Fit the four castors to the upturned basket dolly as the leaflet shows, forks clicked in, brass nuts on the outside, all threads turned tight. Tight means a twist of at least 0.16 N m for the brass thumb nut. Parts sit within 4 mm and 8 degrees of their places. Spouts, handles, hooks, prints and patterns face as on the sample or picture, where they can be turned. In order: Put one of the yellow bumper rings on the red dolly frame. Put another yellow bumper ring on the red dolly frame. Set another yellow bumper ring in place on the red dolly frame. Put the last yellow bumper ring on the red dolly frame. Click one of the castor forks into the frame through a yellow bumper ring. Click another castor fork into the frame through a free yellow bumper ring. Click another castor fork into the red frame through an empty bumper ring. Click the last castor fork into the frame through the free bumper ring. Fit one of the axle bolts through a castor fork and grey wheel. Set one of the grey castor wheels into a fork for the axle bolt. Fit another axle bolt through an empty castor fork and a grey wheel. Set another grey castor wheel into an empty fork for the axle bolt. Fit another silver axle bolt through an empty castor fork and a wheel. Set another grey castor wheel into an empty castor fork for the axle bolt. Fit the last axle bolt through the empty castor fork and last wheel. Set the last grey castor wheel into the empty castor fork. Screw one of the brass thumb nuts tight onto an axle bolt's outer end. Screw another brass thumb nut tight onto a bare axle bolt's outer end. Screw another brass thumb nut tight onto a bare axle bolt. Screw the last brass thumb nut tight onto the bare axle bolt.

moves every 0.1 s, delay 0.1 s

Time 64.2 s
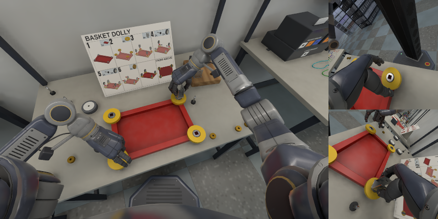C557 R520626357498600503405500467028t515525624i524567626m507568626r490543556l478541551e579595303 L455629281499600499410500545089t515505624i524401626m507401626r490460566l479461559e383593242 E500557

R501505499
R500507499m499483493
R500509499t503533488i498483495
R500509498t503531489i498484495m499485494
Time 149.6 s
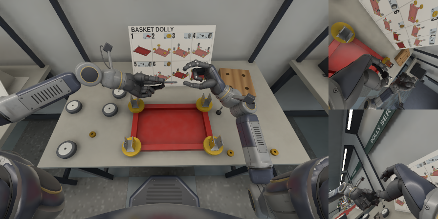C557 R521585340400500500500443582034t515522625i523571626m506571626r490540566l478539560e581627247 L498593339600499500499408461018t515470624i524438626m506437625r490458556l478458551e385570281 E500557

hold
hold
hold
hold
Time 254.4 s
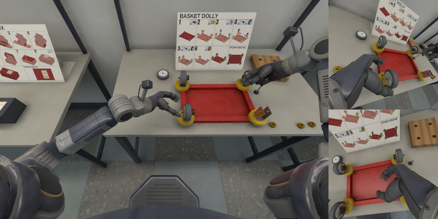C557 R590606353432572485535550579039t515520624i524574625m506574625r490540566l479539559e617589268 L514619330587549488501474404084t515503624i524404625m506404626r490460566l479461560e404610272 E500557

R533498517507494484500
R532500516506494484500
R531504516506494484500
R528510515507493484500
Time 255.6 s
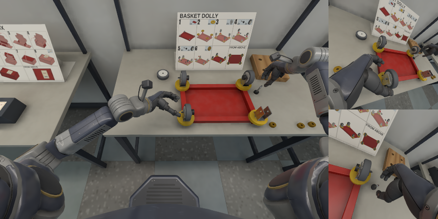C557 R628625372496600498528503596040t515520624i524574625m506574625r490540566l479539559e617586271 L514619330586549488501474404084t515503624i524404625m506404626r490460566l479461560e404610272 E500557

R501509500
R499503499
R499500499
hold
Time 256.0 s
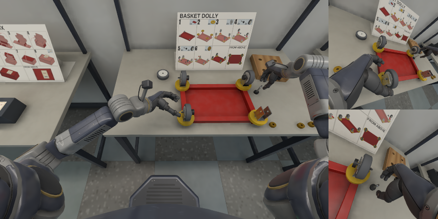C557 R630630373500600499527501596040t515520624i524574625m506574625r490540566l479539559e616589271 L514619330586549488501474404084t515503624i524404625m506404626r490460566l479461560e404610272 E500557

hold
hold
hold
R498498499
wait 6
R499501499
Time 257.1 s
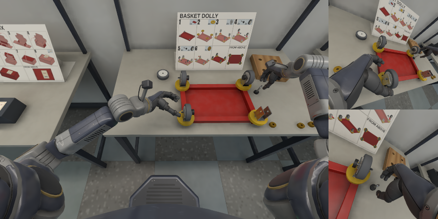C557 R630630373500600499527501596040t515520624i524574625m506574625r490540566l479539559e616589271 L514619330587549488501474404084t515503624i524404625m506404626r490460566l479461560e404610272 E500557

R499505499
R499511499
R499515499
R499518500e496506500
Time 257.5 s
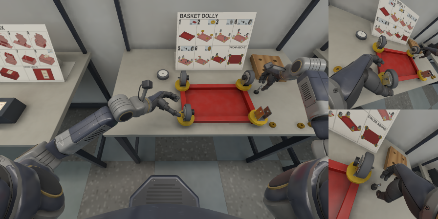C557 R630634373500600499527501596040t515520624i524574625m506574625r490540566l479539559e615590271 L514619330587549488501474404084t515503624i524404625m506404626r490460566l479461560e404610272 E500557

R499520500501500499500e497506500
R499519499
R499517499
R499512499
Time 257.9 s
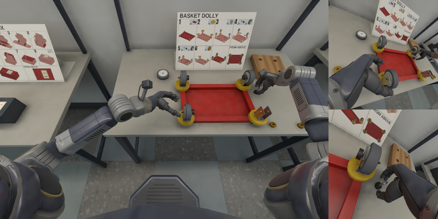C557 R630642373500600500527500596040t515520624i524574625m506574625r490540566l479539559e614593270 L514619330587549488501474404084t515503624i524404625m506404626r490460566l479461560e404610272 E500557

R499507499
R499503499
hold
hold
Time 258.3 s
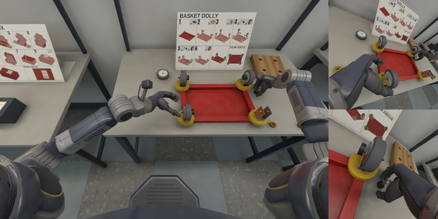C557 R630645373501600500527500596040t515520624i524574625m506574625r490540566l479539559e613594270 L514619330587549488501474404084t515503624i524404625m506404626r490460566l479461560e404610272 E500557

Rt500504500i500496500m500496500
Rt500505500
Ri500496500m500496500
Rt500504500i500496500m500496500
Rt500504500i500496500m500496500
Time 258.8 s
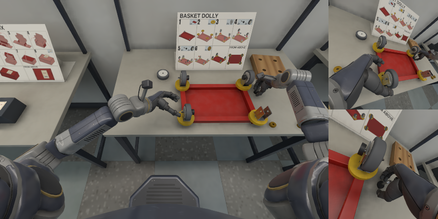C557 R630645373500600500527500596032t515523624i524571625m506571625r490540566l479539559e613594270 L514619330587549488501474404084t515503624i524404625m506404626r490460566l479461560e404610273 E500557

Ri500496500m500496500
Rt500504500i500496500m500496500
Rt500504500i500496500m500496500
Rt500505500i500496500m500496500
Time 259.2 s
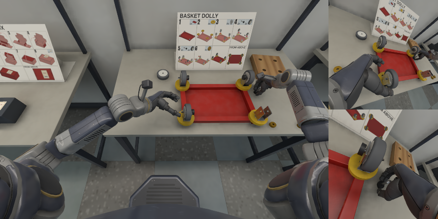C557 R630645373500600500527500596025t515526624i524566625m506566625r490540566l479539559e613594270 L514619330587549488501474404084t515503624i524404625m506404626r490460566l479461560e404610273 E500557

Rt500502500i500495500m500496500
Ri500499500m499500500
Rt500509498i499497499m500498499r500500499
Rt501516496i499495498m500495498r500500497l500500497
Rt501519494i499492497m500493497l501500497
Rt502517495r500500497
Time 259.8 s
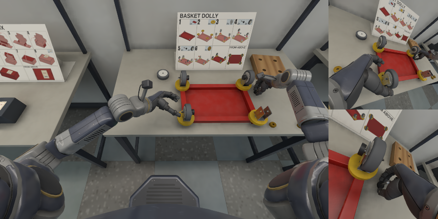C557 R630645373500600500527500596020t515529625i524563625m506563625r490540565l479539559e613594270 L514619330587549488501474404084t515503624i524404625m506404626r490460566l479461560e404610273 E500557

Rt502517495i498491498m499491497r500500497l501501498
Rl501501498
Ri498490497m500491497r500500497l500500498
Rr500500497l500500498
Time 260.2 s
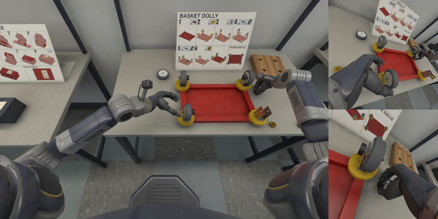C557 R630645373500600500527500596018t515530624i524563626m506563625r490540561l479540555e613594270 L514619330587549488501474404084t515503624i524404625m506404626r490460566l479461560e404610273 E500557

R499499499 Lt500496500i500505500m500504500
R499496499i499491497r500501497l500501498 L499498500499499499500t500488500i500513500m500511500
R499491499 L499495500496499499500t500488500i500513500m500512500
R498482499501499501500 L499490501492498498500t500489500i500513500m500512500
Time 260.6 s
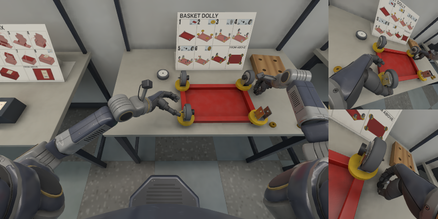C557 R630645373500600500527500596018t515529624i524563625m506563625r490540558l479540553e613594270 L514619330587548488502473404075t515499624i524409625m506408626r490460566l479461560e404610272 E500557

R497474499501499502500r499501499l500501499 L498486502489496497500t500489500i500511500m500512500
R494465498501499505500 L498483503486495496500t500490500i500505500m500505500
R490458496501499509500e508485499 L498481503483495496500t500497500i500504500m500506500
R486453495502498513500r500502499e509484499 L497481504482494496500t500498500i500502500
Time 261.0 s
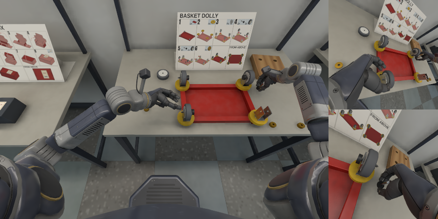C557 R628635373496600501526500597018t515529624i524563625m506563625r490541557l478541551e614592270 L514613331589542485505458409046t515485625i524424625m506423626r490460566l479461560e405608277 E500557

R483450495503497515500e507486501 L498480504483494496500t500497500m500503499
R482449495503497516500e505487502 L498480503483495496500t501481496i499509498m500509497r500499498l500499498
R482448495503497516500e504486504 L497480504483495496500t500496499i500502500m500502499r499500500l500499500
R481449495503497516500e504486505 L497480504483494496500t500502501i500499501m500498501l500500501
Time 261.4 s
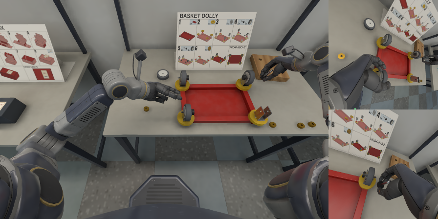C557 R621614371475597504522501598018t515529624i524563625m506563625r490543556l478542551e618586269 L513604333593533483509435425036t515478624i523427625m506427625r490460566l479461559e407603285 E500557

R481450494503497516500 L498481503483494496500t500509502i501495501r500500501
R481451494503497516500 L498481503483494495500t500505501
R479453494502496516500 L498481504483494495500e502488512
R474461494502496516500 L497483506483495496500
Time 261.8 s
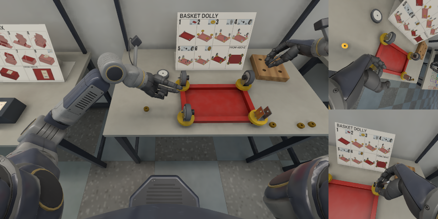C557 R612592369453588507518501598018t515529624i524563625m506563625r490543556l478542551e619580271 L513595335596522485511417445040t515480625i524426625m506426625r490460566l479461560e408599291 E500557

R468470493503497517500 L496487509483495496500
R460483491503497517500e495516497 L496492512482494496500
R454493489503497516500e493524494 L495496515482494496500
R450498488503497516500e489530493 L495500516483494495500
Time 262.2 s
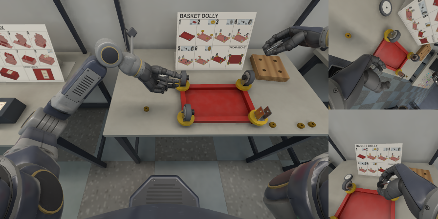C557 R598578367432573507512501599018t515529624i524563625m506563625r490543556l478542551e618582271 L512589340599513489509405470040t515481625i524425625m506425625r490460566l479461560e410595295 E500557

R448500489503497516500e485532494 L495504517484494495500
R447501489503497516500e482532495 L496507517484495496500
R447502488503497516500e480533495 L498508515484495496500
R447503488503497516500e478533494 L501507512487495497500
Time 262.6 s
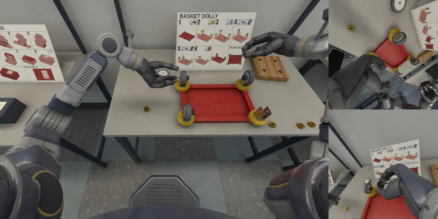C557 R575578362417555507508499600018t515529624i524563625m506563625r490543556l478542551e612596268 L510591348600504495504400496040t515481625i524425625m506425625r490460566l479461560e412595297 E500557

R447504489503497516500e475532494 L504506508491497498500
R448507489503497516500e470532492 L505503504495498499500
R450513489503497516500e466533489 L505501501
R452520489503497516500 L503500499499500500500
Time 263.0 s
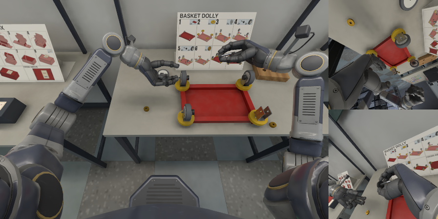C557 R552579357406533505504496600018t515529624i524563625m506563625r490543556l478542551e601610265 L512593352600500500500401511040t515481625i524425625m506425625r490460566l479461560e415595299 E500557

R454526490503497516500
R460526492502497515500
R465523492502497512500
R476517494502498508500
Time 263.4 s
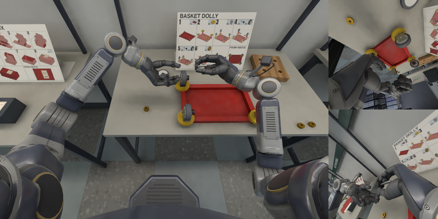C557 R534587354401512502501493600018t515529624i524563625m506563625r490543556l478542551e583624257 L513593352600500500500401513040t515481625i524425625m506425625r490460566l479461560e416595299 E500557

R486510496501499505500
R494504498
R498501499
R500500499
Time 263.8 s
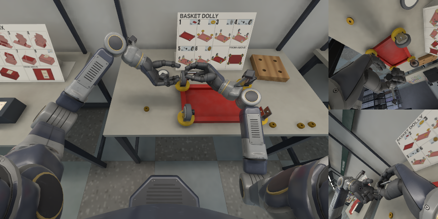C557 R525593352400500500500491600018t515529624i524563625m506563625r490543556l478542551e576628254 L513593352600500500500401512040t515481625i524425625m506425625r490460566l479461560e416595299 E500557

hold
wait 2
R501499499
hold
R501500499
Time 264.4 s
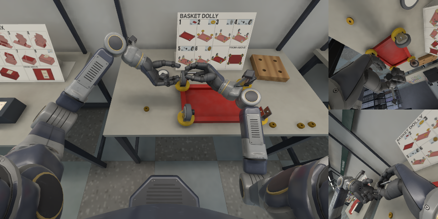C557 R525593352400501500500491600018t515529624i524563625m506563625r490543556l478542551e576628254 L513593352600500500500401512040t515481625i524425625m506425625r490460566l479461560e416595299 E500557

hold
hold
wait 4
L505500499500499500500
L510500498
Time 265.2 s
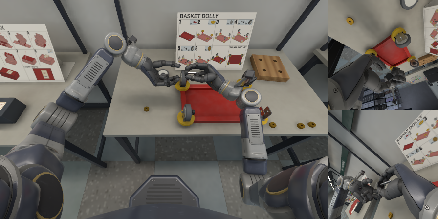C557 R525593352400501500500491600018t515529624i524563625m506563625r490543556l478542551e576628254 L513593352600500500500401512040t515481625i524425625m506425625r490460566l479461560e416595299 E500557

L514500498500499500500
L515499498
L512499499500499500500
L508499499
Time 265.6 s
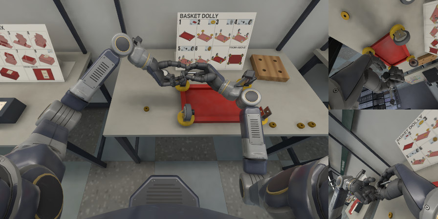C557 R525594352400501500500491600018t515529624i524563625m506563625r490543556l478542551e576628254 L519593352600500501500401513040t515481625i524425625m506425625r490460566l479461560e419595301 E500557

hold
hold
L500500499t500495500i500504500m500505500
Lt500494500i500505500
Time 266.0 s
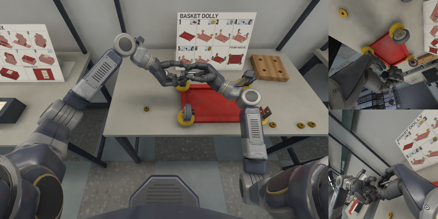C557 R525593352400501500500491600018t515529624i524563625m506563625r490543556l478542551e576628254 L521593352600500502500401513040t515481625i524425625m506426625r490460566l479461560e420594302 E500557

Lt500494500m500505500
Lt500495500i500505500m500505500
Lt500495500i500505500m500505500
Lt500496500i500505500m500506500
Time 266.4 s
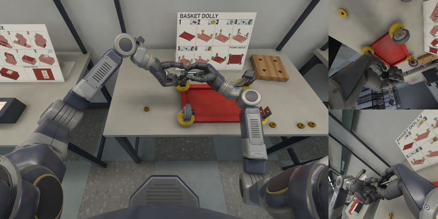C557 R525593352400501500500491600018t515529624i524563625m506563625r490543556l478542551e576628254 L521593352600500502500401513027t515474625i524432625m506432626r490460566l479461560e420594302 E500557

Lt500495500i500505500m500506500
Lt499500500i500505500m500501500
Li500505500
Lt500491498i499503499m500505498r500500499l500500499
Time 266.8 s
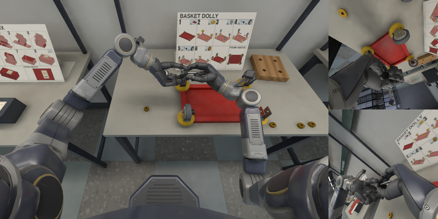C557 R525593352400501500500491600018t515529624i524563625m506563625r490543556l478542551e576628254 L521593352600500502500401513022t515473625i524436626m506436626r490460566l479461560e420594302 E500557

Lt502483495i499505498m500509497r500500497l501500497
Lt502482495i498505498m500509497
Li499507498r500500497
Lm499509497r500500497l501500497
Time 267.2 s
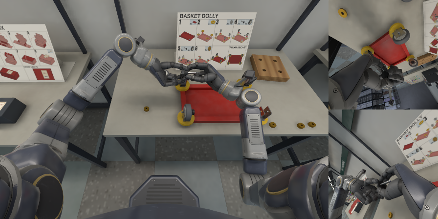C557 R525594352400501500500491600018t515529624i524563625m506563625r490543556l478542551e576628254 L521593352600500502500401513019t515470624i524436625m507436626r490460563l479461557e420594302 E500557

Li499508498
Lr500500497
Lr500500497l500500498
Rt501513497i498493498m500493497
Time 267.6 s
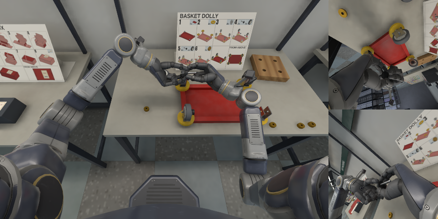C557 R525593352400501500500491600018t516529624i524563625m506562625r490543556l478542551e576628254 L521593352600500502500401513018t515470624i524437626m506437626r490460560l480461555e420594302 E500557

Rt500504499i499498499m500498499 Lr500499497l500500498
Rt500499500i500501500m500501500
Rt500498500i501502500m500502500
Rt500497500i500503500m500503500 Lr499499499l500499499
Rt500496500i500504500m500504500
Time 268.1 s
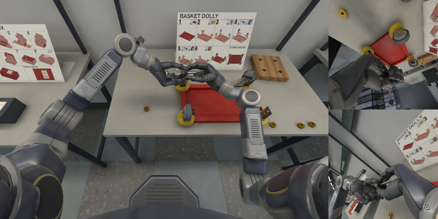C557 R525593352400501500500491600022t515527625i524565625m507564625r490543556l478542551e576628254 L521593352600500502500401513018t515470624i524437626m506437626r491459557l479461553e420594302 E500557

Rt500495500i500506500m500507500r500498504l500499501
Ri500505500r500499503l501498505 Lr500499499l500499499
Rt500498500r500498507l500499504
Rr500500504l500499503
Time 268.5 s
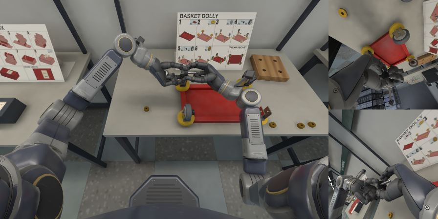C557 R525593352400501500500491600033t515523625i524570625m507570625r490542558l478540553e576628254 L521593352600500502500401513018t515470624i524437626m506437626r490458557l479460552e420594302 E500557

Rr500500504l500500502
Rr500500502
Rr500500502l501500502
Rr500500502
Rr500500502l500500502
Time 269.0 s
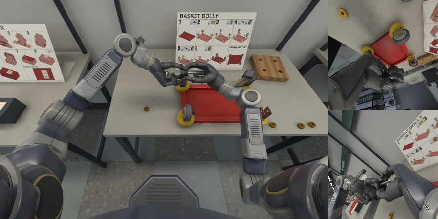C557 R525593352400501500500491600035t515522625i524571625m507572625r490541564l479540558e576628254 L521593352600500502500401513018t515470624i524437626m506437626r490458556l478459551e420594302 E500557

R500499499r500499501
R504499499r500499501
R509499499
R518499499
R525500498l501499501e510497500
